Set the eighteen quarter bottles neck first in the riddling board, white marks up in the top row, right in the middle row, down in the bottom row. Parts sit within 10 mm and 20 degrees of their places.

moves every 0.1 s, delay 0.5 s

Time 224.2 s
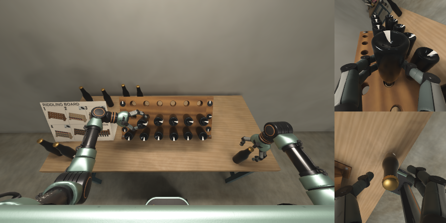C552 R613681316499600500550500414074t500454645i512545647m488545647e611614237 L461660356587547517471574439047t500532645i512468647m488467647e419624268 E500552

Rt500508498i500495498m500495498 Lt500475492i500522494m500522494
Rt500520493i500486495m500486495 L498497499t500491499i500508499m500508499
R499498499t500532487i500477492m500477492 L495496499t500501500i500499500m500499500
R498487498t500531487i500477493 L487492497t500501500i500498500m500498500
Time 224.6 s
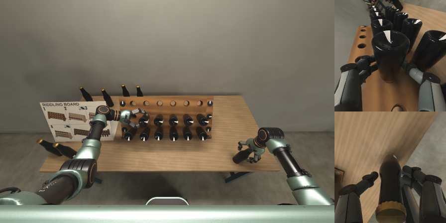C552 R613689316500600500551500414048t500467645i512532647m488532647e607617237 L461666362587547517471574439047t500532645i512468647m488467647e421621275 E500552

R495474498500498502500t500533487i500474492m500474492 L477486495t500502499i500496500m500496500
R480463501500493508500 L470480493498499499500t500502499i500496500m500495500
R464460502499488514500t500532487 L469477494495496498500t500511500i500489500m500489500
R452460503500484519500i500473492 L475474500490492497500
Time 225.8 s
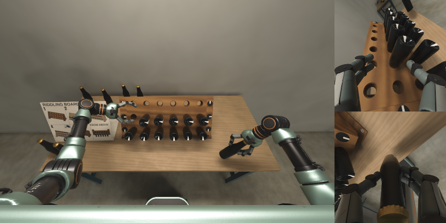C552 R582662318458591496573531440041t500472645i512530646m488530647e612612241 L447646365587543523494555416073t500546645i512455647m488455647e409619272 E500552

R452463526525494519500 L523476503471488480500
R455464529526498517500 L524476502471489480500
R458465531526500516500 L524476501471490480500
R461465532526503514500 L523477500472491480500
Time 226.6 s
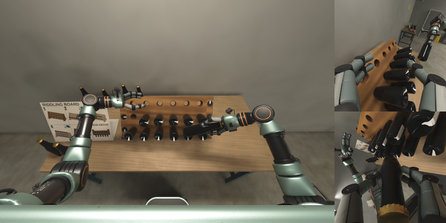C552 R541633334417554516554584495041t500472645i512530646m488530647e596623248 L464626369592522532536475410074t500546645i512455647m488455647e417622271 E500552

R473465530521514511500 L522474498473498478500
R477468526518514510500 L521475498475499479500
R482472521515513508500 L519477498479500481500
R487477515511511506500 L515481498484500485500
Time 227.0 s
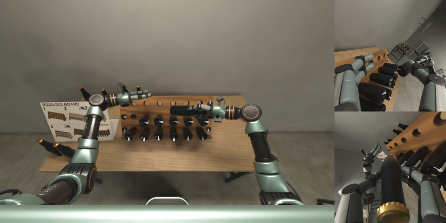C552 R524617351413524543537589526041t500472645i512530647m488530647e581629251 L475615370593505536528427438074t500546645i512455647m488455647e423624270 E500552

R491482511508508505500 L512484498488501489500
R495490505505504503500 L506491498494501494500
R498496501502502501500
hold
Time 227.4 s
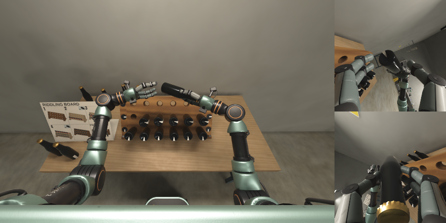C552 R515605362420501560532585541041t500472645i512530647m488530647e562632252 L483606370592492538506406467074t500546645i512455647m488455647e431626269 E500552

hold
hold
hold
R500498498
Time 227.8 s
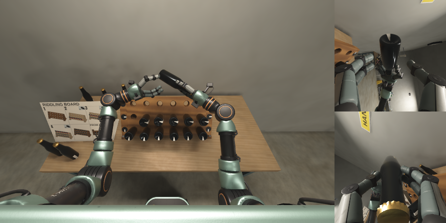C552 R512599367426491567532582547041t500472645i512530647m488530647e555632252 L487600370591485539493402481074t500546645i512455647m488455647e434626269 E500552

R500497497 L501500498
hold
R500498498
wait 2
R499498499500500501500 L510497502
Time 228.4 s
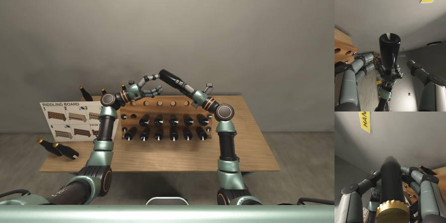C552 R512599367427491567533582546041t500472645i512530647m488530647e555632252 L487600370591485539493402480074t500546645i512455647m488455647e434626269 E500552

R499497498499500502500 L521495506
R500497498499501503500 L528494509
L527494509t500495500i500504500m500504500
R500498499500500501500 L521495507t500488500i500512500m500512500
L513496504t500488500
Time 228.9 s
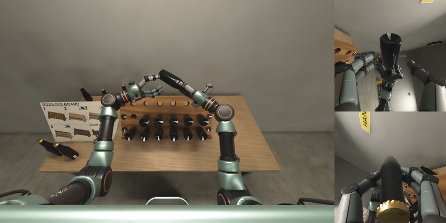C552 R512599366427491567533582546041t500472645i512530647m488530647e555632252 L487601370591486539493402480074t500546645i512455647m488455647e435626269 E500552

L506498502t500488500i500512500m500512500
L503498500t500488500i500512500m500512500
Lt500499500i500505500m500501500
L501498499t500488497i500509498m500509498
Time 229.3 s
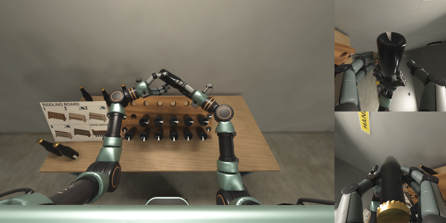C552 R512599366427491568531584544041t500472645i512530647m488530647e553632252 L498599374591485539493402480070t500544645i512457647m488457647e444624274 E500552

Rt500531487i500472490m500473491 Lt500474491i500518494m500519494
R500499498500500500500t500524491i500478493m500479494 Lt500465487i500525492m500526492
R500499497t500508498i500492499m500493499
R503499495t500499500i500501500m500501500 L499498499t500466487i500526492m500527492
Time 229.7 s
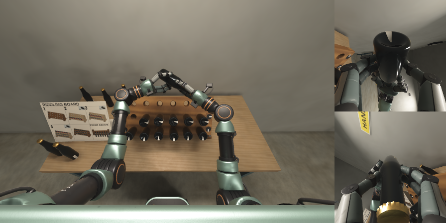C552 R512599367427491568531584544041t500472645i512530647m488530647e554632252 L501599375591485539493402480049t500534646i512468648m488467647e446623274 E500552

R510499489t500498500i500502500m500502500 L495497503500500499500
R519500481t500496500i500503500m500503500 L489497508m500528492
R528503473t500495500i500505500m500504500 L481497512502499501500
R533504470499499501500t500487501i500511500m500511500 L475499513507499504500
R525503476497498502500t500486501i500512500m500512500 L472504506516499510500
